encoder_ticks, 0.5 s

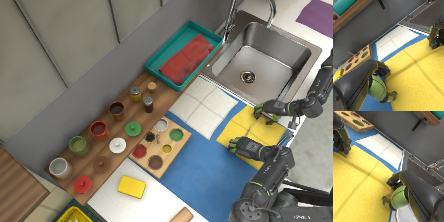R joints 67 41 -93 132 26 -86 97, 394 -87 15, 3 10 -99, 100 -1 3, 37, tips 15 26 124, 21 75 125, 4 82 125, -12 74 122, -28 75 109. L joints 93 39 -119 134 29 -75 112, 399 98 26, 6 -9 -99, -100 2 -6, 59, tips 15 -10 124, 21 -83 126, 4 -84 125, -12 -84 121, -27 -86 109. Torso joints 476. Base. Camera 428 584 1038, 29 -38 -88, -79 -61 0
2814,2516,988,3551,2344,1074,3146,37,15,26,124,21,75,125,4,82,125,-12,74,122,-28,75,109,3103,2487,694,3569,2380,1198,3328,59,15,-10,124,21,-83,126,4,-84,125,-12,-84,121,-27,-86,109,476,0,0,2048

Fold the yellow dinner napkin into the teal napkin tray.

2820,2521,995,3570,2336,1058,3148,56,15,10,124,21,84,126,4,84,126,-12,84,122,-27,82,109,3101,2487,695,3569,2375,1193,3332,58,15,-10,124,21,-83,126,4,-84,125,-12,-84,121,-27,-86,109,476,0,0,2048
